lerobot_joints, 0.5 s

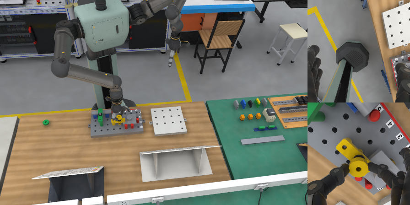R joints 95 24 -113 97 -68 2 42, 520 -112 107, 0 0 -100, -50 87 0, 28, tips 0 -24 144, 23 78 145, 0 21 146, -23 77 146. L joints 153 58 -135 127 -83 30 -76, 405 330 353, 0 0 -100, 72 -69 0, 126, tips 0 76 145, 23 -74 147, 0 -74 147, -23 -74 147. Torso joints 788. Base. Camera 1429 -395 1379, -55 33 -77, 47 88 4
{"right_j1.pos": 95.3, "right_j2.pos": 23.8, "right_j3.pos": -113.3, "right_j4.pos": 96.7, "right_j5.pos": -68.3, "right_j6.pos": 2.1, "right_j7.pos": 42.4, "right_grip.pos": 22, "right_thumb_x.pos": 0.0, "right_thumb_y.pos": -23.8, "right_thumb_z.pos": 144.3, "right_index_x.pos": 23.0, "right_index_y.pos": 77.6, "right_index_z.pos": 145.4, "right_middle_x.pos": 0.0, "right_middle_y.pos": 21.4, "right_middle_z.pos": 146.1, "right_ring_x.pos": -23.0, "right_ring_y.pos": 77.3, "right_ring_z.pos": 145.5, "left_j1.pos": 152.6, "left_j2.pos": 58.5, "left_j3.pos": -135.1, "left_j4.pos": 126.9, "left_j5.pos": -82.6, "left_j6.pos": 29.6, "left_j7.pos": -75.6, "left_grip.pos": 100, "left_thumb_x.pos": 0.0, "left_thumb_y.pos": 75.7, "left_thumb_z.pos": 144.9, "left_index_x.pos": 23.0, "left_index_y.pos": -74.1, "left_index_z.pos": 146.5, "left_middle_x.pos": 0.0, "left_middle_y.pos": -74.1, "left_middle_z.pos": 146.5, "left_ring_x.pos": -23.0, "left_ring_y.pos": -74.1, "left_ring_z.pos": 146.5, "t1.pos": 788.2, "forward.pos": 0.0, "left.pos": 0.0, "turn_left.pos": 0.0}

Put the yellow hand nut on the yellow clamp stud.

{"right_j1.pos": 94.6, "right_j2.pos": 23.7, "right_j3.pos": -113.5, "right_j4.pos": 96.2, "right_j5.pos": -67.9, "right_j6.pos": 1.6, "right_j7.pos": 42.1, "right_grip.pos": 10, "right_thumb_x.pos": 0.0, "right_thumb_y.pos": -8.5, "right_thumb_z.pos": 139.0, "right_index_x.pos": 23.0, "right_index_y.pos": 77.5, "right_index_z.pos": 145.5, "right_middle_x.pos": 0.0, "right_middle_y.pos": -3.3, "right_middle_z.pos": 136.7, "right_ring_x.pos": -23.0, "right_ring_y.pos": 77.2, "right_ring_z.pos": 145.6, "left_j1.pos": 152.5, "left_j2.pos": 58.4, "left_j3.pos": -135.1, "left_j4.pos": 126.8, "left_j5.pos": -82.5, "left_j6.pos": 29.6, "left_j7.pos": -75.7, "left_grip.pos": 100, "left_thumb_x.pos": 0.0, "left_thumb_y.pos": 75.7, "left_thumb_z.pos": 144.9, "left_index_x.pos": 23.0, "left_index_y.pos": -74.1, "left_index_z.pos": 146.5, "left_middle_x.pos": 0.0, "left_middle_y.pos": -74.1, "left_middle_z.pos": 146.5, "left_ring_x.pos": -23.0, "left_ring_y.pos": -74.1, "left_ring_z.pos": 146.5, "t1.pos": 788.1, "forward.pos": 0.0, "left.pos": 0.1, "turn_left.pos": 0.0}
